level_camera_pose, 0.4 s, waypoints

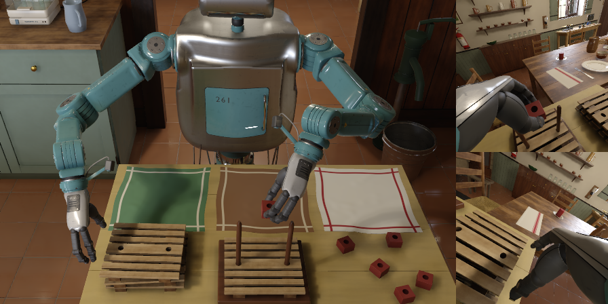R -322 891 765, 25 97 -1, -7 1 -100, 92, tips 15 -8 124, 21 97 127, 4 101 125. L 95 748 740, -50 86 0, 1 0 100, 30, tips 15 -25 124, 21 -69 125, 4 -69 125. Base. Camera 1779, 0 62 78, 100 0 0
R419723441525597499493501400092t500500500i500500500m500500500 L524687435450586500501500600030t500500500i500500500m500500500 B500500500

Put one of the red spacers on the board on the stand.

Ri500503499 L507690434450586500501500600015t501489498i500507498m500504499
